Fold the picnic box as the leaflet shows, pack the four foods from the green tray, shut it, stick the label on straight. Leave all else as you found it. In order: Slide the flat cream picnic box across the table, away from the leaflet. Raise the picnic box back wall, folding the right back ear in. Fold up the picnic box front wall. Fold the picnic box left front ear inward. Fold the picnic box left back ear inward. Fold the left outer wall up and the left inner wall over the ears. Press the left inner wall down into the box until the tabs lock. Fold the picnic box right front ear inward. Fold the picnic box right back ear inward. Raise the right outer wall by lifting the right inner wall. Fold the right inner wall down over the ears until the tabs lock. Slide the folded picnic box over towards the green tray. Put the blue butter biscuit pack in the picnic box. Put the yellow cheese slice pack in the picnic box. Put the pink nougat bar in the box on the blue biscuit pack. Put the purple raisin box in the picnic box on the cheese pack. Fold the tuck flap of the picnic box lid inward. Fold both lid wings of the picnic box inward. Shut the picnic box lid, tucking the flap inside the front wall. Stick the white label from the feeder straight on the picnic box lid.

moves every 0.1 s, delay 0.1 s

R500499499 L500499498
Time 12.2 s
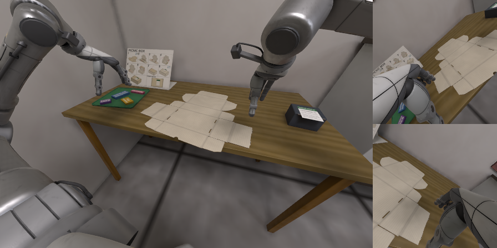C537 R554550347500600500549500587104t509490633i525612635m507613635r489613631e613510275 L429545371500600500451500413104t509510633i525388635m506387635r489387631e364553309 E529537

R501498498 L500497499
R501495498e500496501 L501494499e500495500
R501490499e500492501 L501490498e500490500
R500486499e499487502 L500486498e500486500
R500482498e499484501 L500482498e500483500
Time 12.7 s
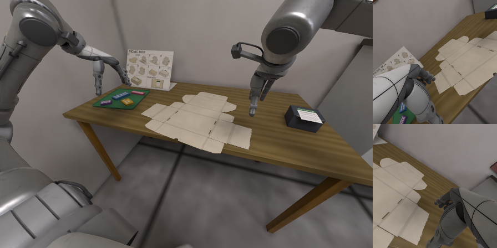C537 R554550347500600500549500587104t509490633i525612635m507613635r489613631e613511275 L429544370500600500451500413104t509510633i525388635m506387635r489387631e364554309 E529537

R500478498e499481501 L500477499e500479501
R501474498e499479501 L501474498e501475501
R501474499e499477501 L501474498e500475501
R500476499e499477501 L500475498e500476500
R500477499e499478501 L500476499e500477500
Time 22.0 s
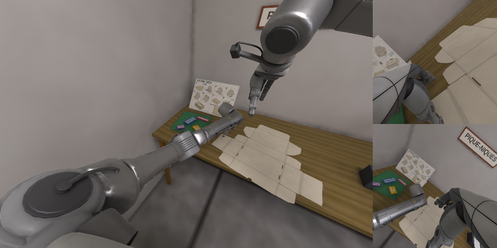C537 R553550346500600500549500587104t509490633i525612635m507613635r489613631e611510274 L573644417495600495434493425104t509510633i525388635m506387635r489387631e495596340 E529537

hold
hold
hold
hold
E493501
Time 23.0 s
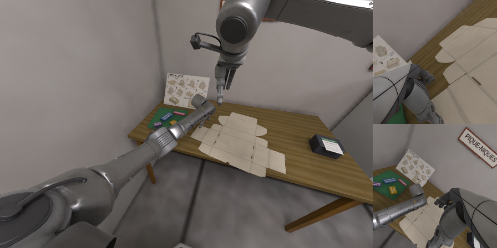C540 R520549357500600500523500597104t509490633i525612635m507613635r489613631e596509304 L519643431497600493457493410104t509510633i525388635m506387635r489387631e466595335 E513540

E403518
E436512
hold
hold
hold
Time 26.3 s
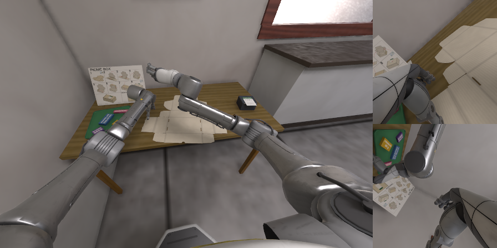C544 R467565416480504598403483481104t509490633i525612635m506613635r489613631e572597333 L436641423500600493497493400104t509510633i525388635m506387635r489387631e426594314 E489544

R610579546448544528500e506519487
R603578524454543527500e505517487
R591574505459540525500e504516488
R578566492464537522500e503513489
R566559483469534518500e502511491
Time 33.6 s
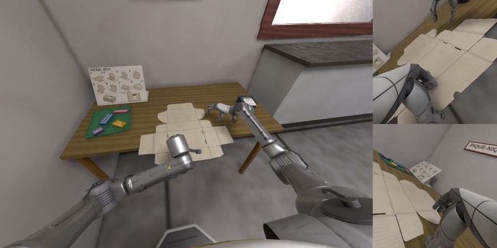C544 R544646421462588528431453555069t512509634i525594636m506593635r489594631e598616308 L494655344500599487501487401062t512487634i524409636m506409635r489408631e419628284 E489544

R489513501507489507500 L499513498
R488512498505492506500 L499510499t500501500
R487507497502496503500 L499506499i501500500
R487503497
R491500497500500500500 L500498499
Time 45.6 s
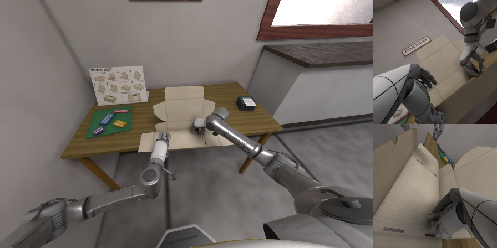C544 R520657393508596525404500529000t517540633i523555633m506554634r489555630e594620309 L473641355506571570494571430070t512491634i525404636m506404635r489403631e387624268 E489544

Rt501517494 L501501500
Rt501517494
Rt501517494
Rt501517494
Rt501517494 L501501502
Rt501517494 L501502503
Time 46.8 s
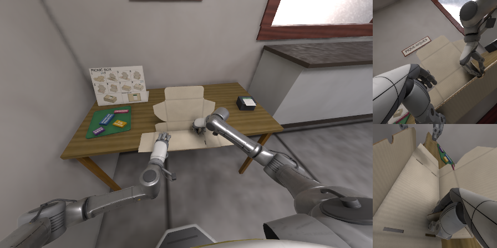C544 R520657393508596525404500529000t517540633i523555633m506554634r489555630e594620309 L472641355507571570494571430074t511494634i525404636m506404635r489403631e387625268 E489544

Rt501517494 L491502499496507501500t499507500i500493500m500493500r500493500
Rt501517494 L483504498494511501500e467473498
Rt501517494 L478505499492514502500
Rt501517494 L478504501491516502500
Rt501517494 L483500508492516502500t500502500i500497500m500497500r500497500
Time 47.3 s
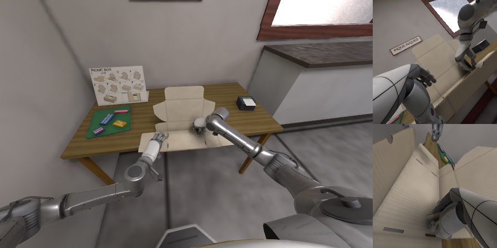C544 R520657393508596525404500529000t517540633i523555633m506554634r489555630e594620309 L466643354515576563481564426089t510502634i525397636m506397635r489396631e375614267 E489544

Rt501517494 L491495521493514502500t500503500
Rt501517494 L499491530494513502500e492465528
Rt501517494 L507488532494514503500t500503500i500498500m500497500r500497500
Rt501517494 L513488529494515503500i500498500
Rt501517494 L520489525494515504500
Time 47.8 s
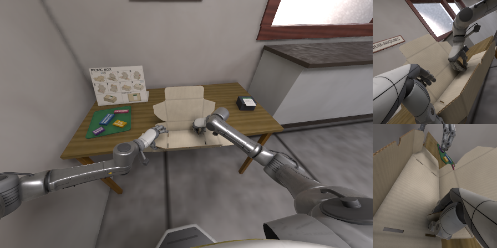C544 R520657393508596525404500529000t517540633i523555633m506554634r489555630e594620309 L464640366527585545455553428099t509508633i525392636m506392635r489392631e367594277 E489544

Rt501517494 L526491519494514505500t500500501i500498500m500498500r500498500
Rt501517494 L532492513494511505500i500498500m500498500r500498500
Rt501517494 L534495509494505505500e525466540
Rt501517494 L531499506495497504500e526477533
Rt501517494 L519503504496491503500t500500499i500498499m500497500r500498500e520486522
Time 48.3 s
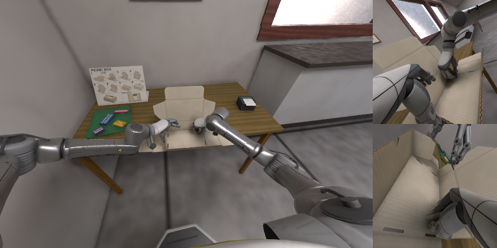C544 R520657393508596525404500529000t517540633i523555633m506554634r489555630e594620308 L478637373527591530439540432104t509510633i525389635m506390635r489389631e376576298 E489544

Rt501517494 L498508503496490504500e509489511
Rt501517494 L478511504494492505500
Rt501517494 L462514504492495505500t500498501
Rt501517494 L452515505492498505500t500497502i500496499
Rt501517494 L448516505492499506500t500500501
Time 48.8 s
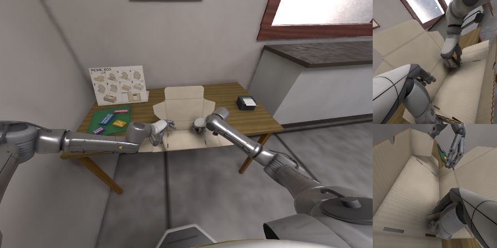C544 R520657393508596525404500529000t517540633i523555633m506554634r489555630e594619308 L469642374516596523446528420104t509509633i525392636m506387635r489387631e378568303 E489544

Rt501517494 L450514506491498506500e492473497
Rt501517494 L454512506491496506500e496471500
Rt501517494 L458510505492493506500e500475503
Rt501517494 L465507504492489505500e503477505
Rt501517494e500501499 L472502506493486504500e506478507
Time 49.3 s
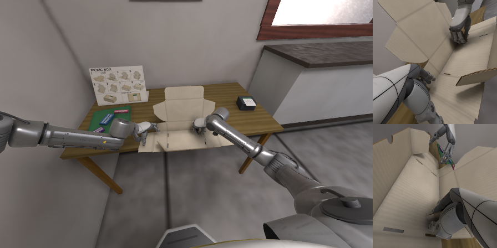C544 R520657393508596525404500529000t517540633i523555633m506554634r489555630e594619308 L443650376505600508451510413104t509510633i525388635m506387635r489387631e373555301 E489544

Rt501517494 L481501510494485503500
Rt501517494 L489500516495485503500
Rt501517494 L498501523497487502500
Rt501517494 L504501526499489501500
Rt501517494 L505501520500493501500
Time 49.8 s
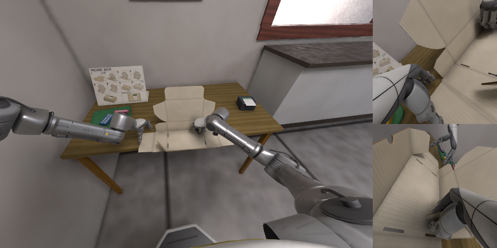C544 R520657393508596525404500529000t517540633i523555633m506554634r489555630e595619309 L434650383501600500474500403104t509510633i525388635m506387635r489387631e379547306 E489544

Rt501517494 L504501512501496501500
Rt501517494 L502500506
Rt501517494
Rt501517494
Rt501517494
Rt501517494 L503501500
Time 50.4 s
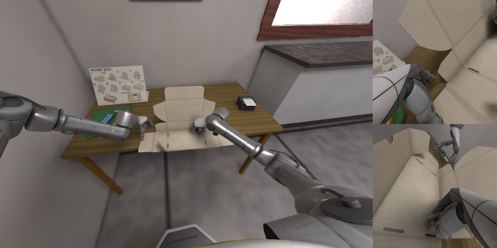C544 R520657393508596525404500529000t517540633i523555633m506554634r489555630e595619308 L435650389500600500481500402104t509510633i525388635m506387635r489387631e384548309 E489544

Rt501517494 L506501500
Rt501517494 L510501500
Rt501517494 L517500500500499500500
Rt501517494 L521500499
Rt501517494 L521501496e510499508
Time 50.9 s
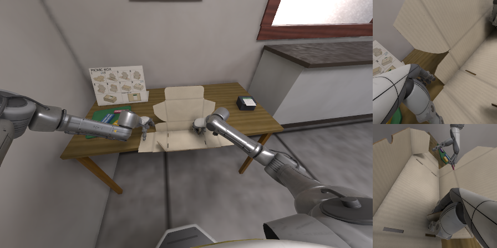C544 R520657393508596525404500529000t517540633i523555633m506554634r489555630e595619308 L440651388500600501482501402104t509510633i525388635m506387635r489387631e385549310 E489544

Rt501517494 L517501489500502500500e504499503
Rt501517494 L510500480500506500500
Rt501517494 L506500474499510500500
Rt501517494 L507501475499513500500
Rt501517494 L511501480500516500500
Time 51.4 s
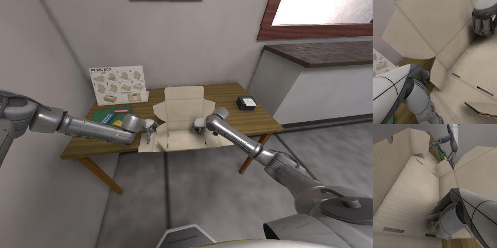C544 R520657393508596525404500529000t517540633i523555633m506554634r489555630e595619308 L447650380500600501474501403104t509510633i524387635m506387635r489387631e384549310 E489544

Rt501517494 L516500486500518500500
Rt501517494 L520500492499518500500
Rt501517494 L524500499499516500500
Rt501517494 L528500504500513500500
Rt501517494 L532500508i501500500
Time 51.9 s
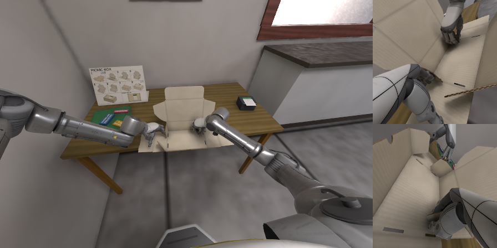C544 R520657393508596525404500529000t517540633i523555633m506554634r489555630e595619308 L456651374500600500446500416104t509510633i524388635m506387635r489387631e385548310 E489544

Rt501517494 L533500510500500500500i502499500e529498517
Rt501517494 L529500511499494500500i501499500e527499515
Rt501517494 L524500510500489500500m501499500e520504511
Rt501517494 L518501505500485500500i499500500
Rt501517494 L514500502500483500500
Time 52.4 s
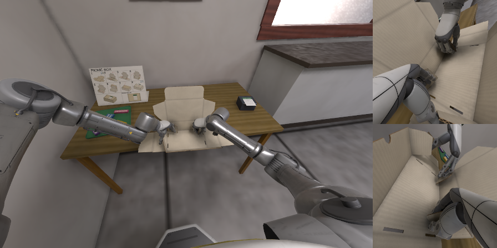C544 R520657393508596525404500529000t517540633i523555633m506554634r489555630e595619308 L471651378500600500448500414104t509510633i526388635m506388636r489387631e398548318 E489544

Rt501517494 L513500499501483500500
Rt501517494 L515500495501484500500t500501500
Rt501517494 L516499492500485501500
Rt501517494 L518499490500486501500
Rt501517494 L519498490500487500500m500498499e520503508
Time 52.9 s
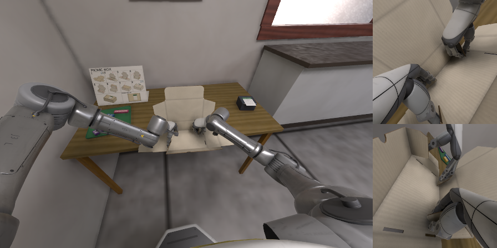C544 R520657393508596525404500529000t517540633i523555633m506554634r489555630e595619308 L479650376500600500476500403104t509511633i525388635m507388636r489387631e405551321 E489544

Rt501517494 L517498490500489500500
Rt501517494 L512499493500492501500
Rt501517494 L507500496500495500500
Rt501517494
Rt501517494 L501501500500499500500
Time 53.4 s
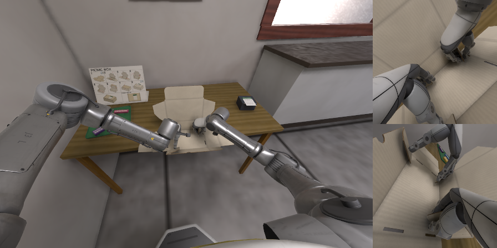C544 R520657393508596525404500529000t517540633i523555633m506554634r489555630e595619309 L485649372500600500494500400104t509510633i525388635m507386635r489387631e411552323 E489544

Rt501517494 Lm499500500
Rt501517494 Lm500501500
Rt501517494 L500500501
Rt501517494 L499495502
Rt501517494 L498489503m500500501
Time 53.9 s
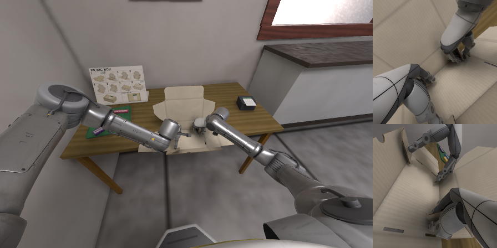C544 R520657393508596525404500529000t517540633i523555633m506554634r489555630e595619309 L486649372500600500495500400104t509510633i525388635m507387635r489387631e412552323 E489544

Rt501517494 L495480504
Rt501517494 L491472504m499499500e492474497
Rt501517494 L483472502500499499500
Rt501517494 L476477497500498497500
Rt501517494 L465486490500496494500
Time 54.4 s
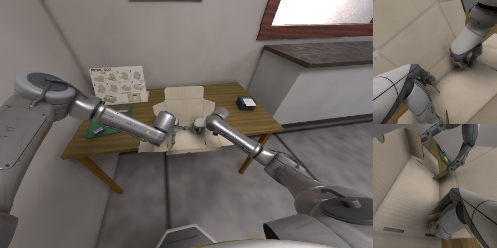C544 R520657393508597525404500529000t517540633i523555633m506554634r489555630e595619308 L482639373501600501495501400104t509510633i525388635m506388636r489387631e407543321 E489544

Rt501517494 L455493484499495492500e449501474
Rt501517494 L450499481499494491500e445503468
Rt501517494 L449501480500493490500m501500500e444506462
Rt501517494 L449505478501493489500e445513456
Rt501517494 L451511476501492487500e448520451
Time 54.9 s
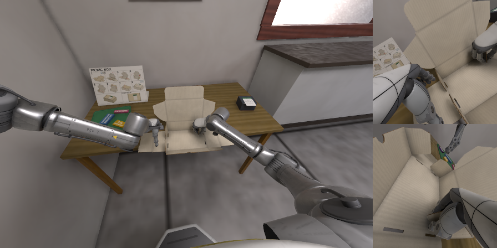C544 R520657393508596525404500529000t517540633i523555633m506554634r489555630e595619308 L458633365516599502506501400104t509511633i525388635m506387635r489387631e380543306 E489544

Rt501517494 L453517475501491486500
Rt501517494 L454521474502491485500
Rt501517494 L457523474503491484500
Rt501517494 L460523475503491485500
Rt501517494 L469519481502493488500e482521455
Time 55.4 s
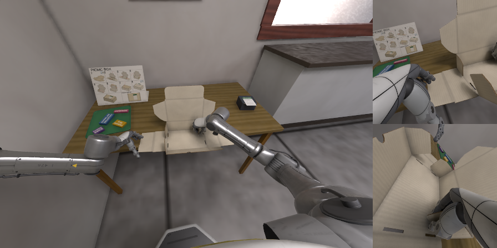C544 R520657393508596525404500529000t517540633i523555633m506554634r489555630e595619309 L433641351540591511522502402104t509511633i525388635m507387635r489387631e354557275 E489544

Rt501517494 L480513488501495492500e491513472
Rt501517494 L492507495e496508486
Rt501517494
Rt501517494
Rt501517494 L502500501
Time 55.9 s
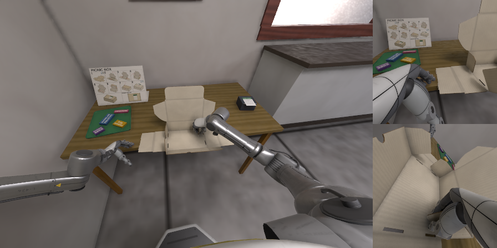C544 R520657393508596525404500529000t517540633i523555633m506554634r489555630e595619309 L423647346550585516530500404104t509511633i525388635m507387635r489387631e349564261 E489544

Rt501517494
Rt501517494
Rt501517494
Rt501517494 L502499501
Rt501517494
Rt501517494
Rt501517494
Rt501517494
Rt501517494 L502503501500499499500
Rt501517494 L501508499501498496500
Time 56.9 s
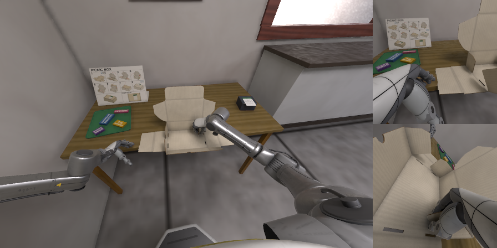C544 R520657393508596525404500529000t517540633i523555633m506554634r489555630e595619309 L424647346550585516530500405104t509511633i525388635m507387635r489387631e349564261 E489544

Rt501517494 L500517496503496493500
Rt501517494 L499527494504492489500
Rt501517494 L500534493505491488500e508563461
Rt501517494 L502536495504493490500e515568459
Rt501517494 L506532498503495493500e518558468
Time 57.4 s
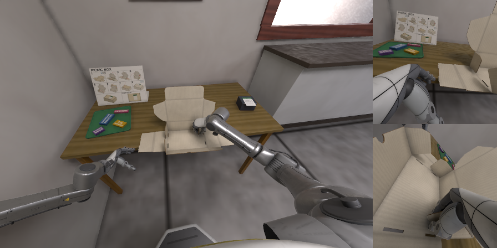C544 R520657393508596525404500529000t517540633i523555633m506554634r489555630e595619309 L424660343561574527540500408104t509511633i525388635m507387635r489387631e350583250 E489544

Rt501517494 L511523501e517541483
Rt501517494 L516512503e512523497
Rt501517494 L520498503e506507508
Rt501517494 L518483503e498492514
Rt501517494 L512466503500502502500e490475517
